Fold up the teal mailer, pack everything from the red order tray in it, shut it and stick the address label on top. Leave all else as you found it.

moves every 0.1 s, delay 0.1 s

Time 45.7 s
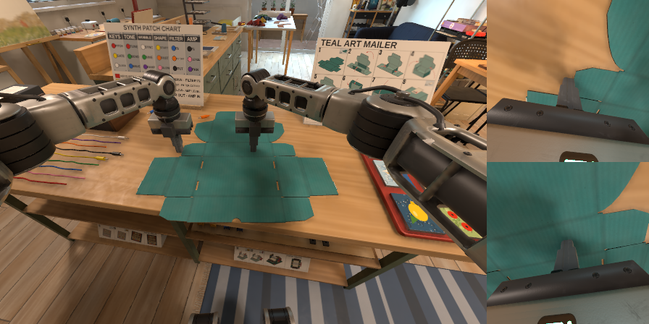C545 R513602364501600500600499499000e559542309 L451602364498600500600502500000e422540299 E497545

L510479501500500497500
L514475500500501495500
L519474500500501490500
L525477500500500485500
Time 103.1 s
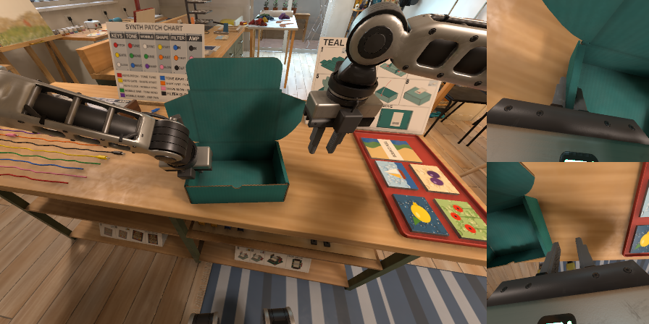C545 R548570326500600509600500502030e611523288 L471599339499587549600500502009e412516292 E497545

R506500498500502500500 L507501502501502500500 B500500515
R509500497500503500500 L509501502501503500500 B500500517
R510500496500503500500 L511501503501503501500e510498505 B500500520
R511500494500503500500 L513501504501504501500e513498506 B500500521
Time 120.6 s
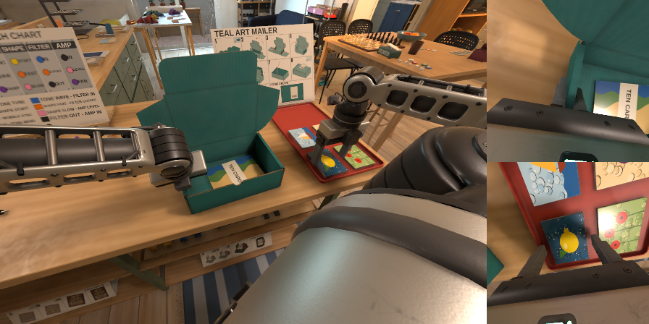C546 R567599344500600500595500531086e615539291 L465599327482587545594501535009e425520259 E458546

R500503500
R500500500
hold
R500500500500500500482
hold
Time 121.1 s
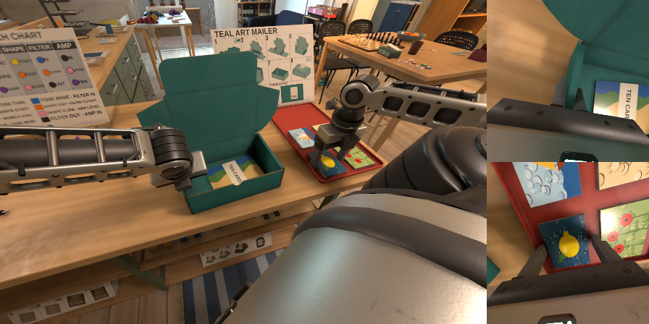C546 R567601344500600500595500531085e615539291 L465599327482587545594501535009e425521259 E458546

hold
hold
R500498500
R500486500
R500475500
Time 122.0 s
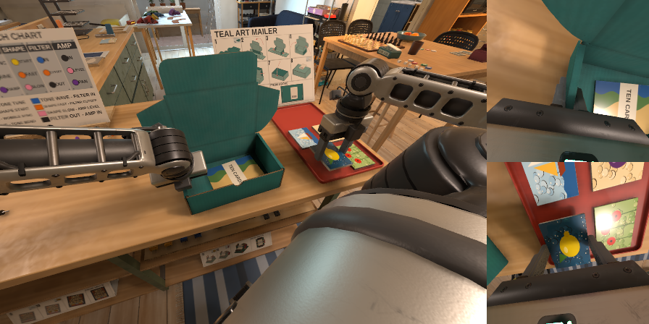C546 R567593344500600500595500531074e615538290 L465599327482587545594501535009e425521259 E458546

R490483499
R479467497e495501515
R468465494e491499524
R461471493500499500500e488497530
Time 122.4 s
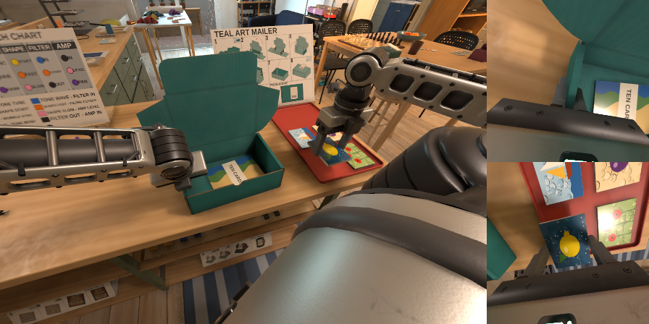C546 R561584343500600500595500531074e613538296 L465598327482587545594501535009e425520259 E458546

R456476492
R454479491
R453483491
R452487490500499501500
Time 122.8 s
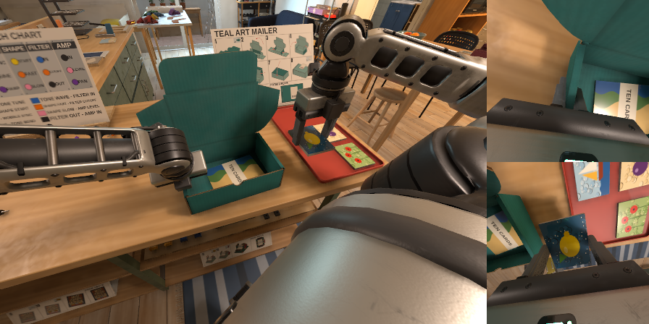C546 R542574340500600500595499531074e604534312 L465598327482587545594501535009e425520259 E458546

R451493490500498501500
R450497489
R450500489499499500500
R451503490e458487530
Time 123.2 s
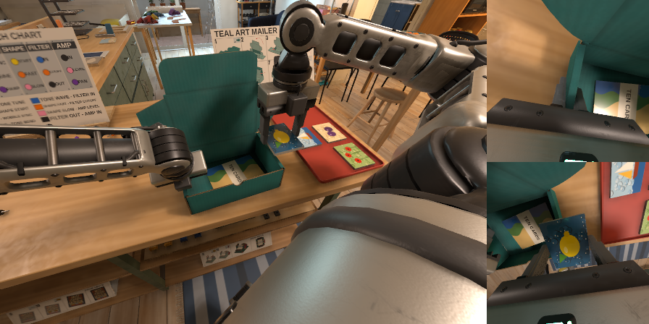C546 R521571335500600500594500533074e588530328 L465598327482587545594501535009e425520259 E458546

R456512492e462491524
R463523496
R477535499500499501500
R490540502
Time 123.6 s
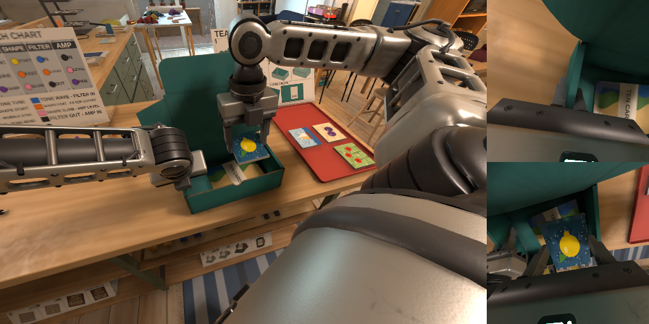C546 R503578333501600500594499534074e574528336 L465598327482587545594501535009e425520259 E458546

R498540502
R500537502
R501530501
R501521500
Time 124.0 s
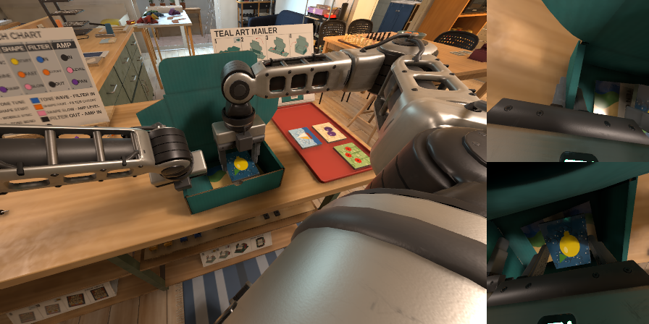C546 R502595333500600500594500534074e573533337 L465598327482587545594501535009e425520259 E458546

R500511500
hold
hold
hold
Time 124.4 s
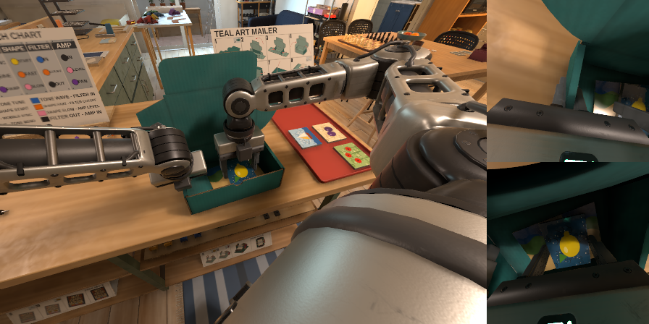C546 R502599333500600500594500534074e573534337 L465598327482587545594501535009e425520259 E458546

R501499500500500500515
R501496500
R500493500
R500489500
R502474501
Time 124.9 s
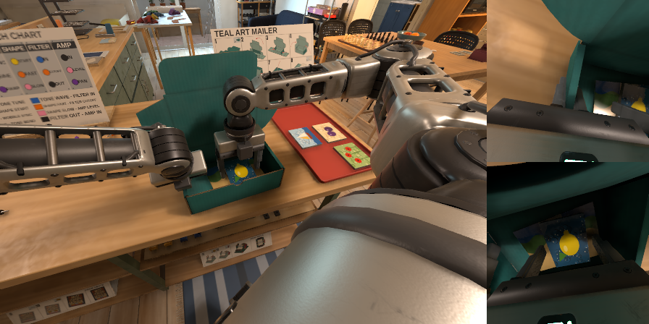C546 R502597333500600500594500534089e574533337 L465598327482587545594501535009e425520259 E458546

R507459503
R515457504
R525464505
R536478508500501499500
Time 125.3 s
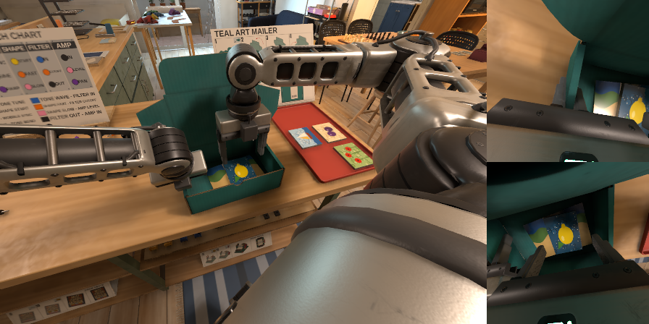C546 R507581335499600500594501534089e581530333 L465598327482587545594501535009e425520259 E458546

R545490510
R549497510
R550498510500501500500
R549498510
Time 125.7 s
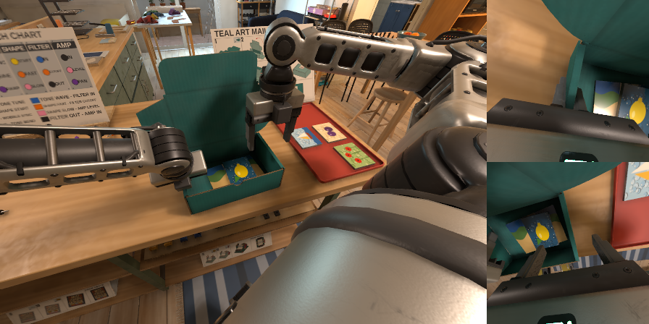C546 R526577339500600500594500533089e597532320 L465598327482587545594501535009e425520259 E458546

R549499512
R547502517500501499500e521509469
R542505523e514509478
R532511531
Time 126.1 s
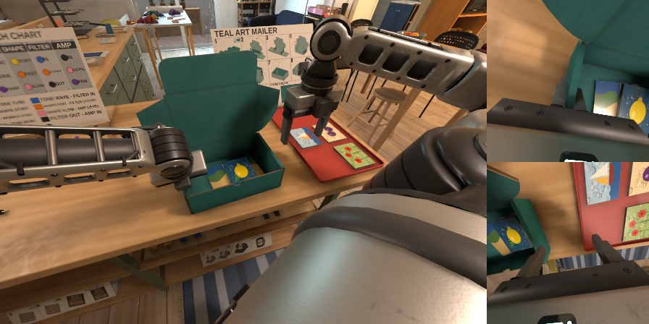C546 R546577345499600500595501532089e607535307 L465598327482587545594501535009e425520259 E458546

R523516538500501499500
R514520543
R508521545501501500500
R505522546501501500500
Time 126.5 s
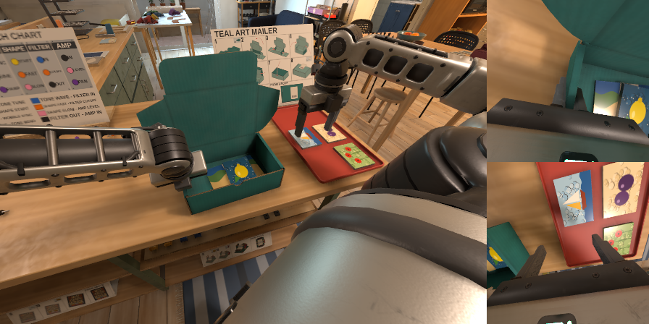C546 R556584361500600499595500531089e605534311 L465598327482587545594501535009e425520259 E458546

R504521543
R502513527
R500504510
hold
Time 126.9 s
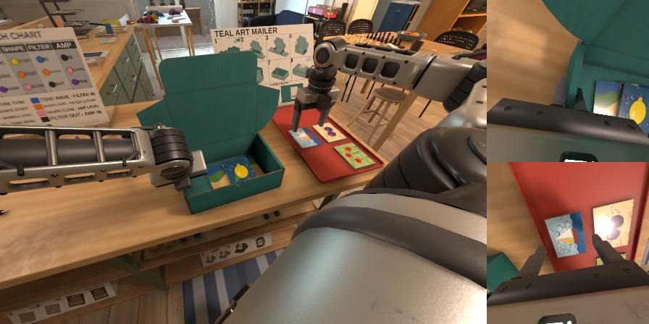C546 R558591375500600499595500531089e600533317 L465599327482587545594501535009e425520259 E458546

hold
hold
hold
R500512497500500500497
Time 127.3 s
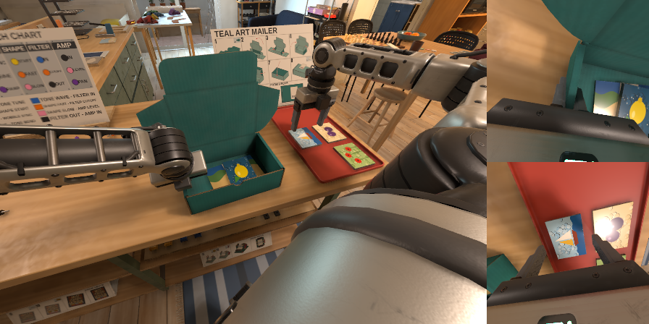C546 R557591376500600500595500531089e600533317 L465598327482587545594501535009e425520259 E458546

R501524495
R501525496
R500518498
R499510499
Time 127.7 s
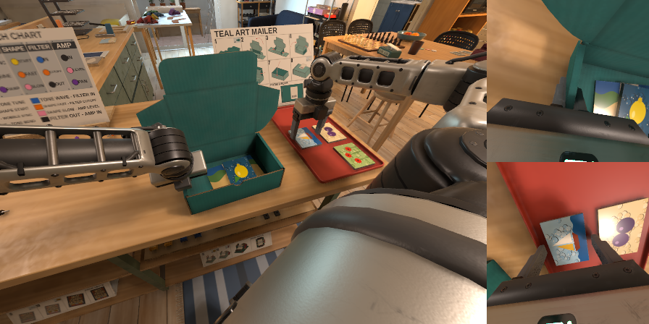C546 R558600374500600500595500531086e600534317 L465598327482587545594501535009e425520259 E458546

R500503500
hold
hold
R500500500500500500482
hold
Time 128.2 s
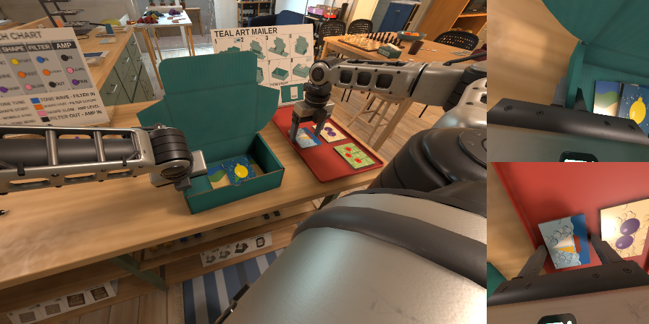C546 R558601374500600500595500531085e600534317 L465598327482587545594501535009e425520259 E458546

hold
hold
R500497500
R500485500
R500475500
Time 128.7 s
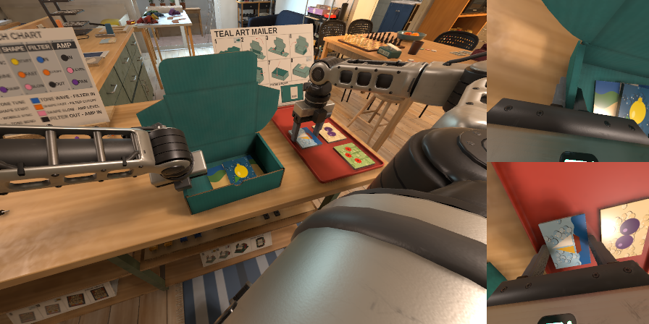C546 R558600374500600500595500531074e600533317 L465599327482587545594501535009e425520259 E458546

R500481500
R500493500
hold
hold
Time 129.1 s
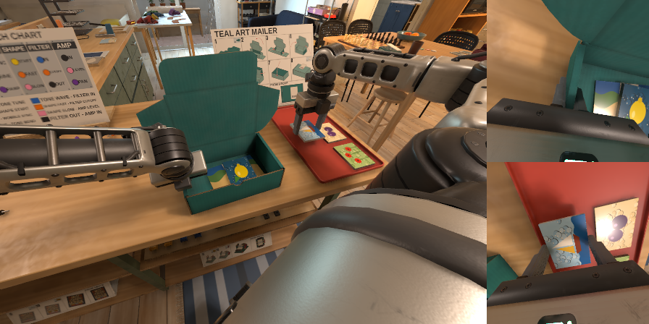C546 R558593374500600500595500531074e601533317 L465598327482587545594501535009e425520259 E458546

R497483489
R493466476
R490464463e512504484
R487472456500499500500e511506483
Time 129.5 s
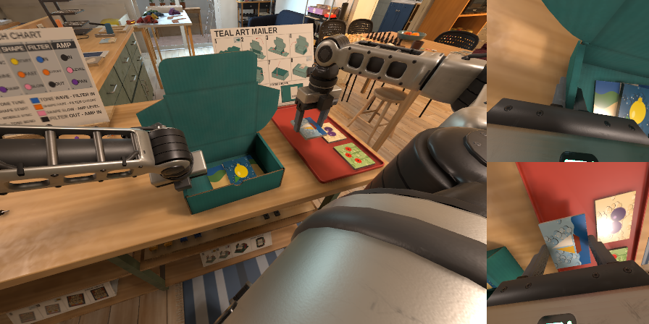C546 R555584368500600501595500531074e604534312 L465598327482587545594501535009e425521259 E458546

R484477453e508507487
R480478453499499500500e505502493
R472483458e497499504
R462487465
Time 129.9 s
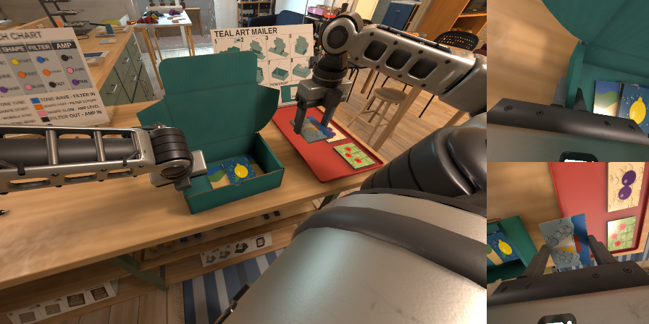C546 R548574348500600501595500532074e606535309 L465598327482587545594501535009e425520259 E458546

R453492474499499500500
R449497480
R446500484499499501500
R446502486499499501500
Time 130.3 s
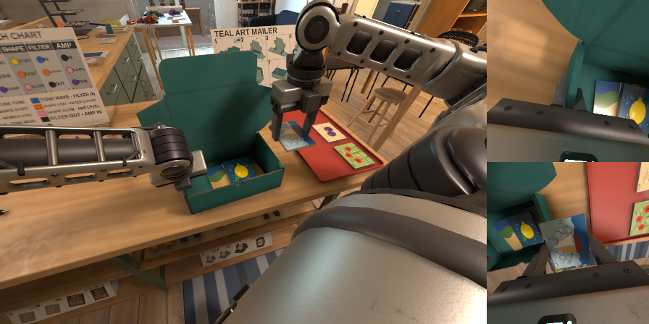C546 R528571338501600500595499533074e594531323 L465598327482587545594501535009e425520259 E458546

R446504488
R450510489500499500500e455490528
R463525494
R477539500
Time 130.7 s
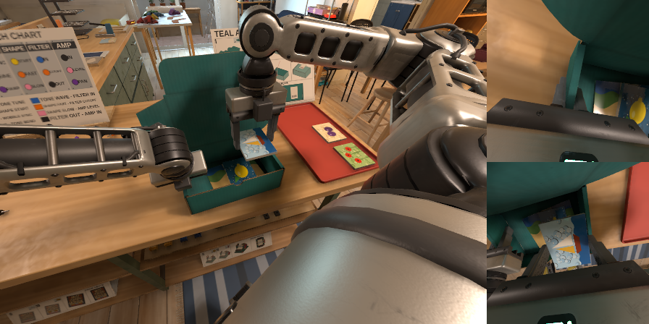C546 R506574333501600500594499534074e576528336 L465598327482587545594501535009e425520259 E458546

R490545503
R497542502
R501533501
R501523501
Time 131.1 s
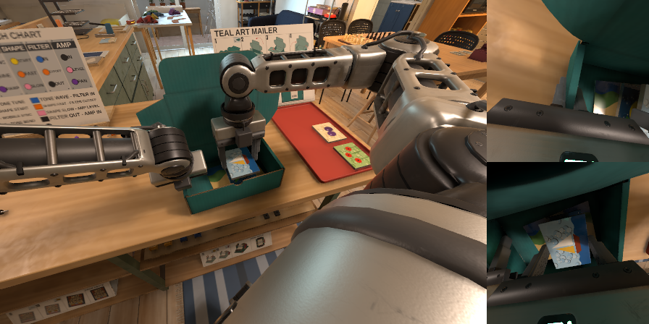C546 R502592333501600500594499534074e573533337 L465598327482587545594501535009e425520259 E458546

R501512501
hold
hold
R500500500
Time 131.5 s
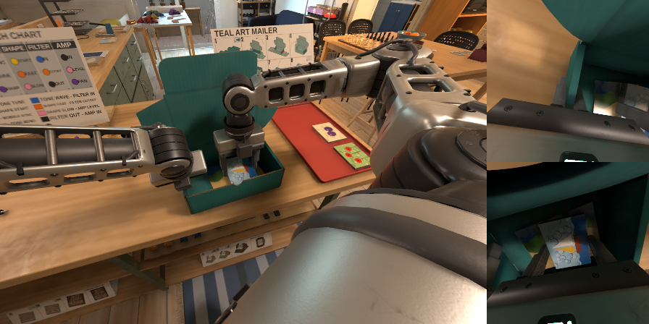C546 R502597333500600500594500534074e573534337 L465598327482587545594501535009e425520259 E458546

hold
R500499500500500500515
R500498500
R500495500
R500493500
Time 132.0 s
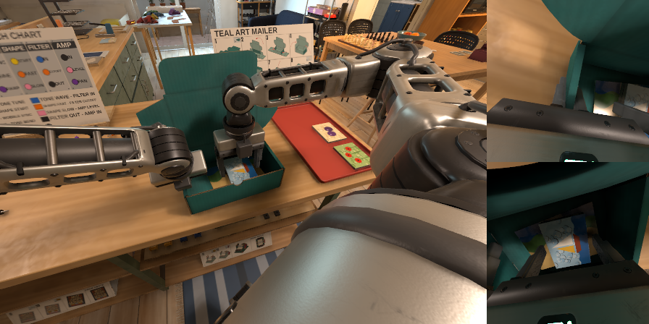C546 R502596333500600500594500534089e573533337 L465598327482587545594501535009e425520259 E458546

R502481500
R505463502
R515457504
R529465506
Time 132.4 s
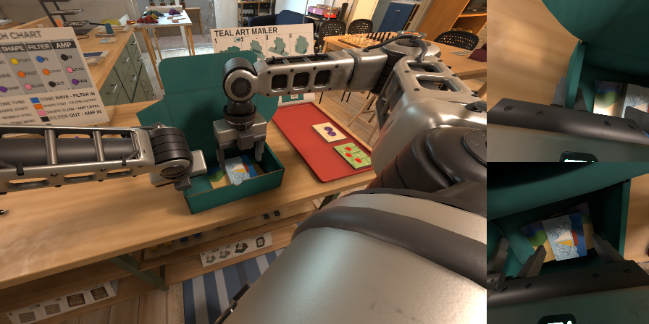C546 R503585334500600500594500534089e577530335 L465598327482587545594501535009e425520259 E458546

R541477508
R548488510500501500500
R552496510
R553498510
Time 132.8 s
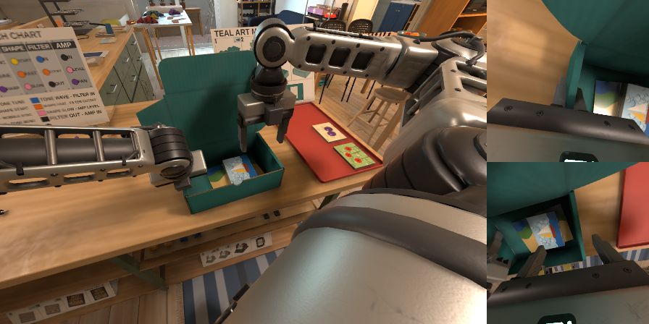C546 R522576338499600500594501533089e595532323 L465598327482587545594501535009e425520259 E458546

R553500511
R552502511500501499500e529509461
R552506511e525511462
R551510511
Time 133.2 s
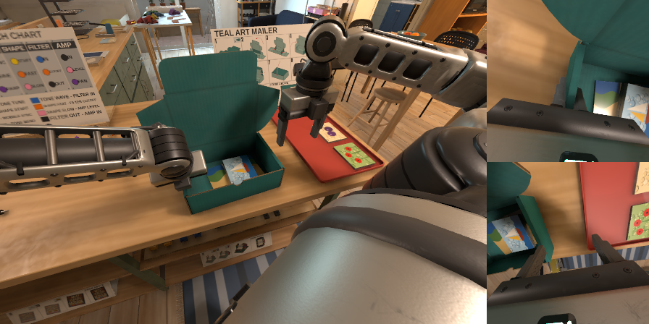C546 R544577342500600500594500533089e608535306 L465598327482587545594501535009e425520259 E458546

R551513511500501499500
R551515510
R550516510500501500500e511507470
R550517511
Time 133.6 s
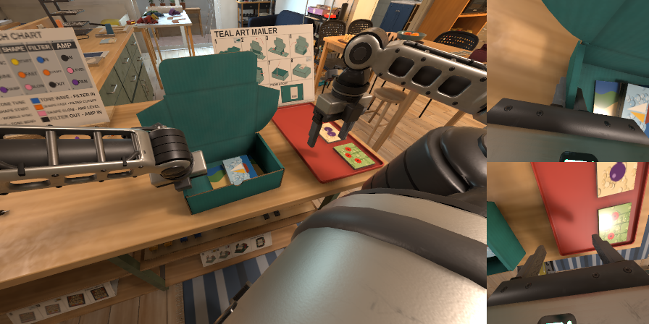C546 R567583347500600500595500532089e614538292 L465599327482587545594501535009e425520259 E458546

R549517511
R550516510
R539512508501501499500
R519506504
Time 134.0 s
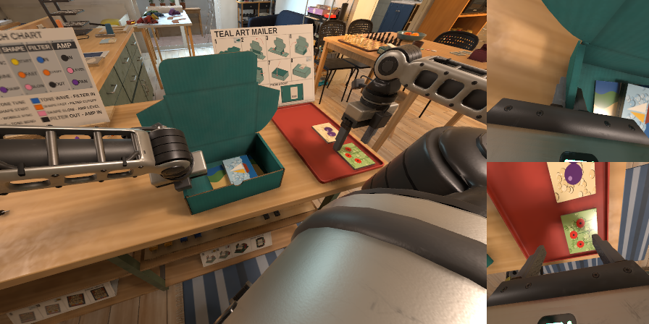C546 R588590351500600499595501531089e616538285 L465599327482587545594501535009e425520259 E458546

hold
hold
hold
hold
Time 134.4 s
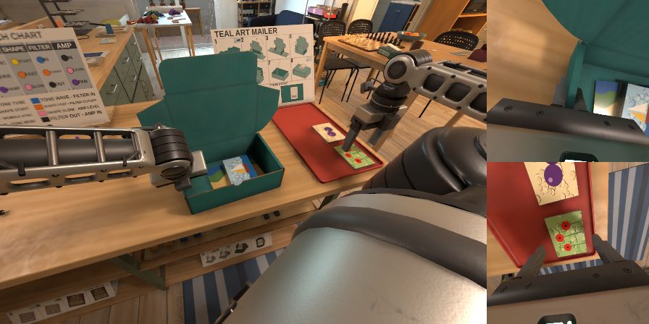C546 R590591351500600500595500530089e616538284 L465599327482587545594501535009e425520259 E458546

R499512501e499505502
R500523501
R500524500
R500518499
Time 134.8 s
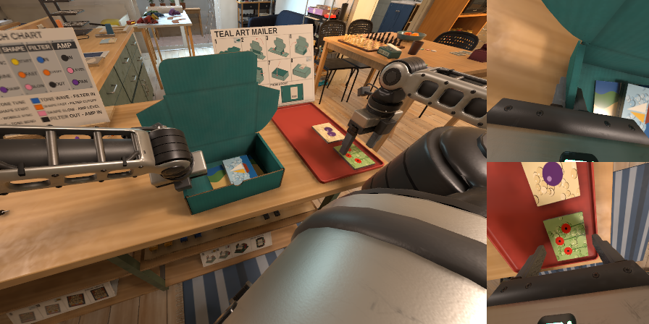C546 R590597352500600500595500530089e616540284 L465599327482587545594501535009e425520259 E458546

R500510500
hold
hold
hold
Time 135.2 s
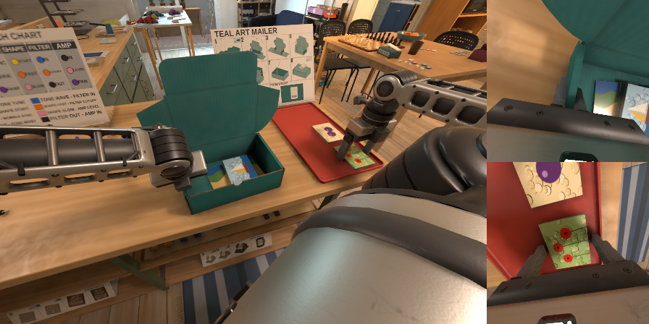C546 R590601352500600500595500530089e616540285 L465599327482587545594501535009e425520259 E458546

hold
R500500500500500500479
hold
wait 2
R500497500
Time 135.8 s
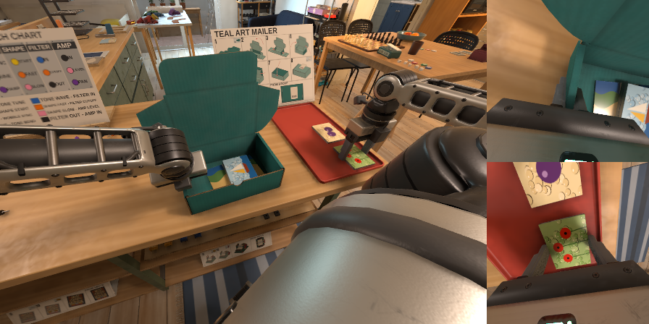C546 R590601352500600500595500530074e616540285 L465599327482587545594501535009e425520259 E458546

R500485500
R500475499
R500481499
hold
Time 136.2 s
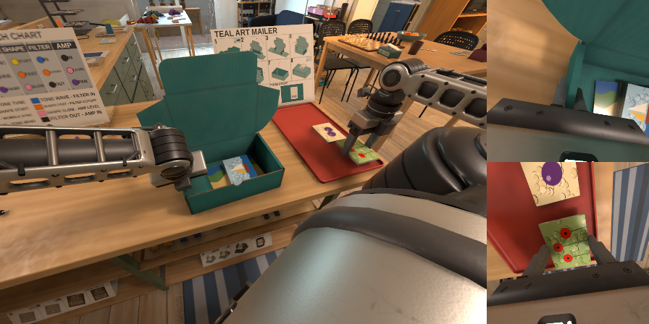C546 R590593352500600500595500530074e616539284 L465599327482587545594501535009e425520259 E458546

hold
hold
R488484498e499501504
R474470495e498501508
R461471492e497499513
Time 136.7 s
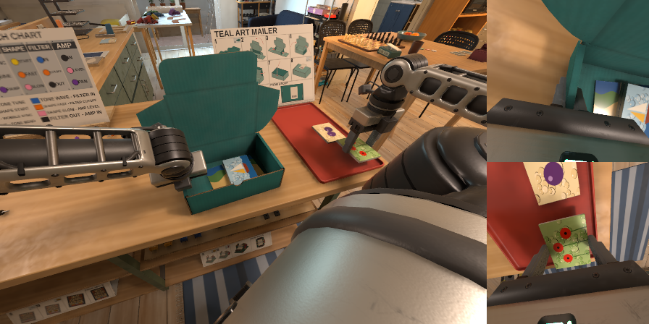C546 R587589351500600500595500530074e616539286 L465598327482587545594501535009e425520259 E458546

R454480490499499500500e495497519
R451484489e494498522
R450484489500499501500e490497527
R450485489
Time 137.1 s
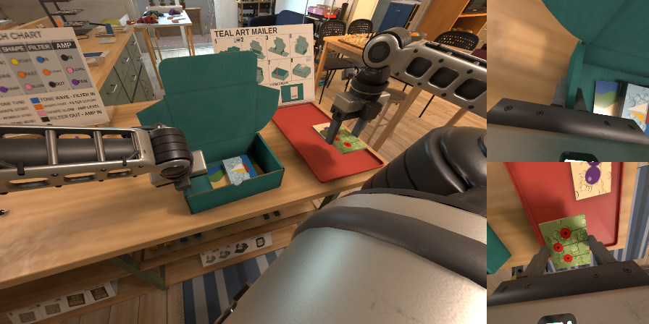C546 R570581347501600500595499531074e614538292 L465598327482587545594501535009e425520259 E458546

R449485490
R449486489499499500500
R449488488
R449491488500499501500
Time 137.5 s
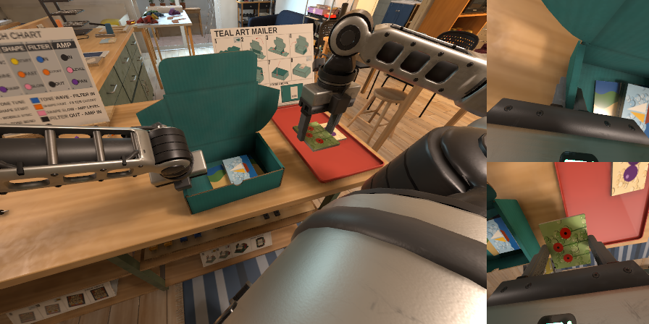C546 R545573342501600500595499532074e605534311 L465598327482587545594501535009e425520259 E458546

R449494488
R449497487
R448500486500499500500
R448502487e456490533
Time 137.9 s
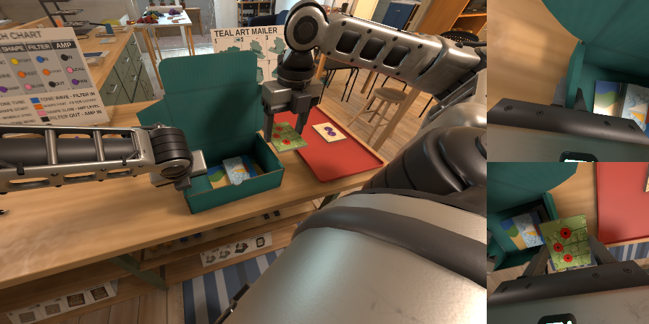C546 R523571337500600500594499533074e590530327 L465598327482587545594501535009e425520259 E458546

R450507489e457489528
R461521494
R474536499
R487542502
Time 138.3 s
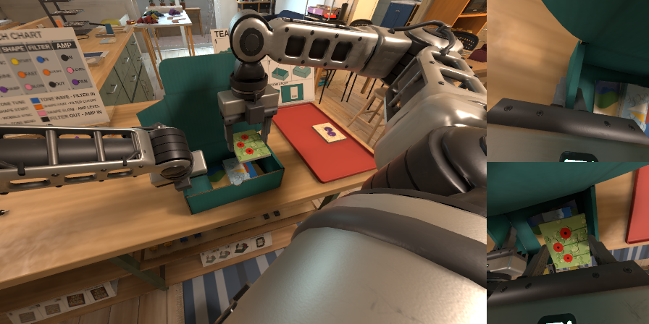C546 R504578333501600500594499534074e575529336 L465599327482587545594501535009e425520259 E458546

R496540502
R500532502500499501500
R501523501
R501512500
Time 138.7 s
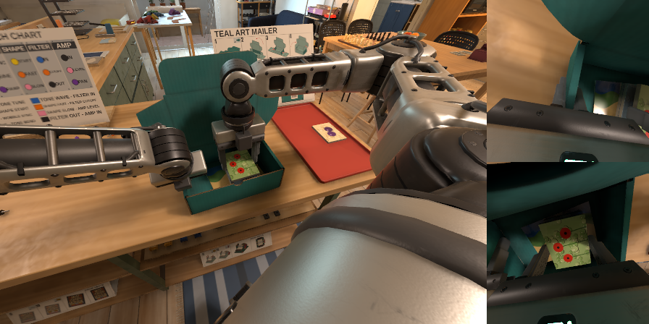C546 R502592333500600500594500534074e573533337 L465599327482587545594501535009e425520259 E458546

R501504500
hold
hold
hold
R500498500500500500515
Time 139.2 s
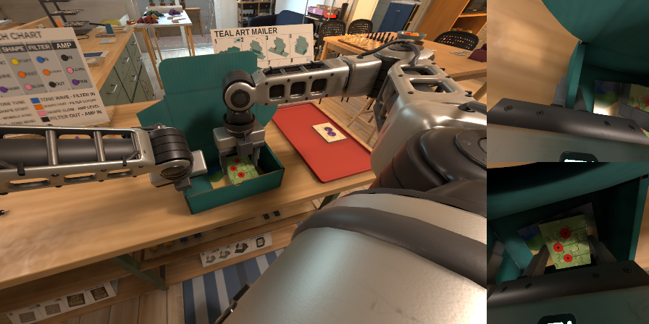C546 R502595333500600500594500535074e574534337 L465599327482587545594501535009e425520259 E458546

R500496500
R500493500
R501489500
R504474502
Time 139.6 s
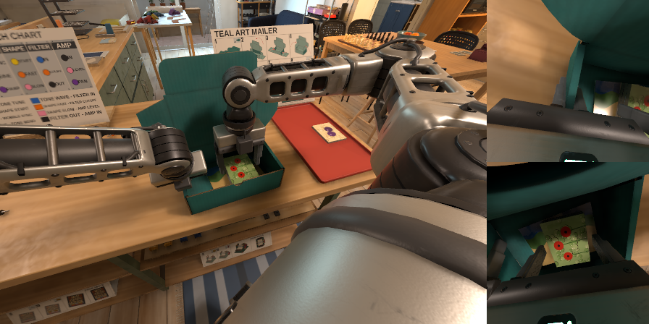C546 R502592333500600500594500535089e574533337 L465599327482587545594501535009e425520259 E458546

R510461503
R523464506
R537476508500501499500
R546487509
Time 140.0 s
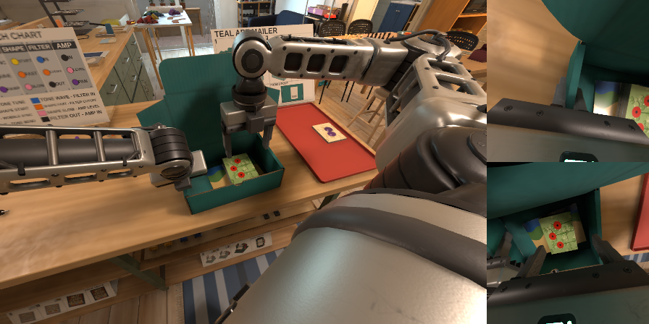C546 R509579335500600500594500534089e579530334 L465599327482587545594501535009e425520259 E458546

R550494509
R551497510500501500500
R550498511
R549499512
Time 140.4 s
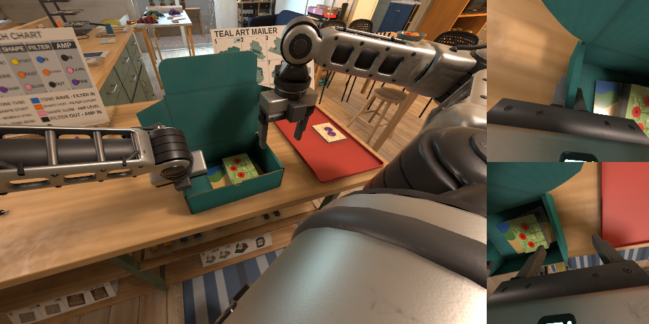C546 R533576340499600500594501533089e601532317 L465599327482587545594501535009e425520259 E458546

R549500514e524508466
R548502518500501499500e519509470
R544505524e512506479
R539509531500501500500e506501489
